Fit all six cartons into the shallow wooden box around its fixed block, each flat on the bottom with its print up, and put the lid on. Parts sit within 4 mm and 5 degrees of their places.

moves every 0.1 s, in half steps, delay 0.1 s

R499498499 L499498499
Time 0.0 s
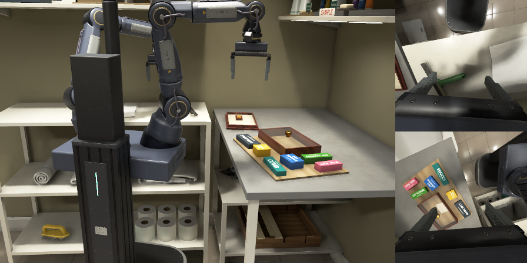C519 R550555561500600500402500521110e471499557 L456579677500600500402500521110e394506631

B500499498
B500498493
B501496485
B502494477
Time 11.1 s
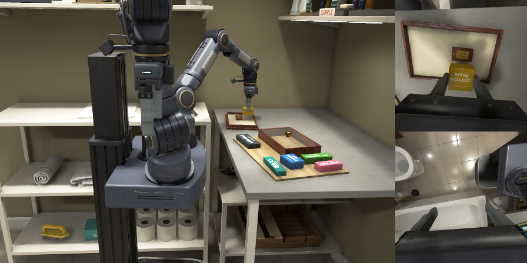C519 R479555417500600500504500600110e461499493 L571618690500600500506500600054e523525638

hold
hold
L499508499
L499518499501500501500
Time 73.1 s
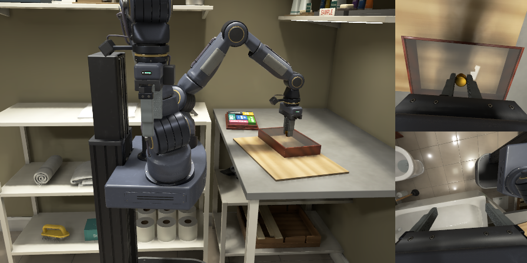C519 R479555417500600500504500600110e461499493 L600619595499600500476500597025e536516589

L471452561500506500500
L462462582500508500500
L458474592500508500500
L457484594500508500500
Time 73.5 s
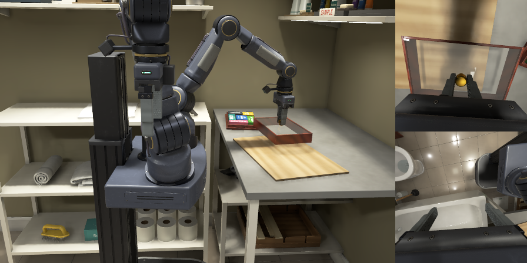C519 R479555417500600500504500600110e461499493 L593611609500600500481500598025e529511596

L456490595500510500500
L454492594500510500500
L454494597500510500500
L456494595500508500500
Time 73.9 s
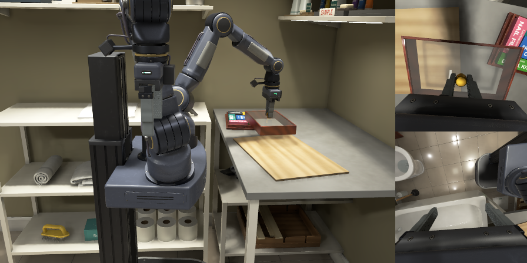C519 R479555417500600500504500600110e461499493 L584609630500600500488500599025e523509606

L457492596501508499500
L456492595501508499500
L454494597501510501500e494506527
L454494597501510501500e498510526
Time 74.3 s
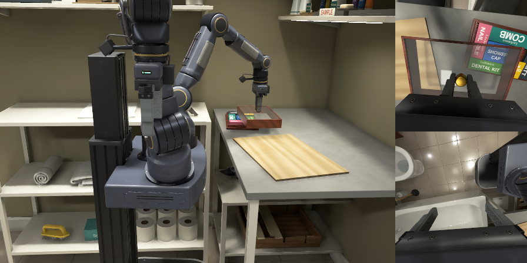C519 R479555417500600500504500600110e461499493 L575608651500600500495500600025e518509614

L457494594501508499500e498512528
L457496594501508499500e500514533
L458500589500508500500
L463502575501508501500
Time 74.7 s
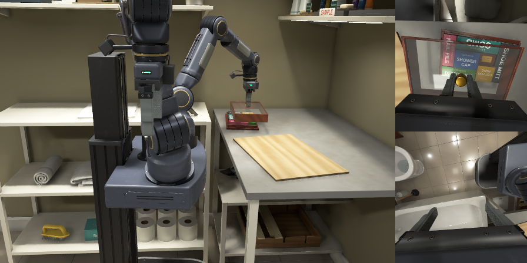C519 R479555417500600500504500600110e461499493 L566608672500600500502500600025e518512621

L471504558
L482502535501504499500
L493500513
hold
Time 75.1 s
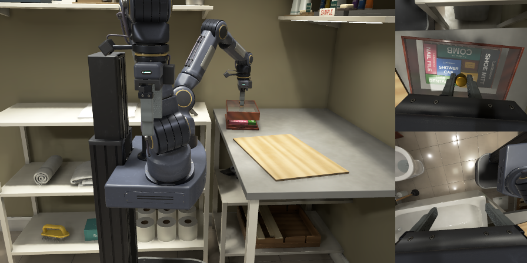C519 R479555417500600500504500600110e461499493 L561609683500600500506500600025e519515626

hold
hold
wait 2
L498496496
hold
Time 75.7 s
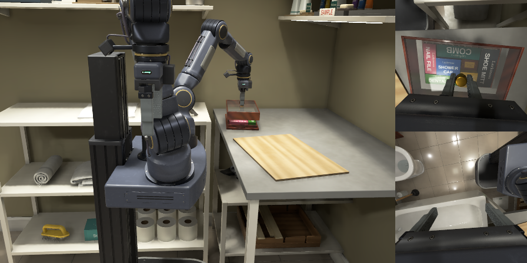C519 R479555417500600500504500600110e461499493 L561609683500600501506499600025e519515626

hold
hold
L500504500
L499512499
L497518500499500501500
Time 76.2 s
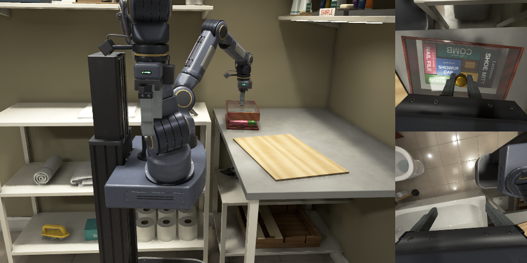C519 R479555417500600500504500600110e461499493 L561610683500600501506499600025e519515626

L497520500
L499516499
L499510499
hold
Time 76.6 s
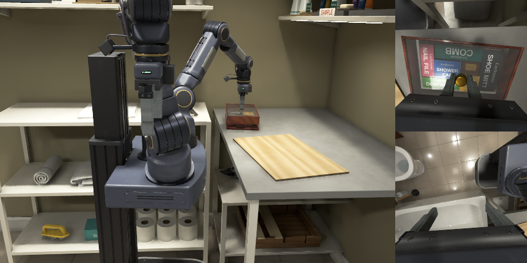C519 R479555417500600500504500600110e461499493 L561615683500600500506500600025e521517627

hold
hold
L499506499501498499500
L499516499
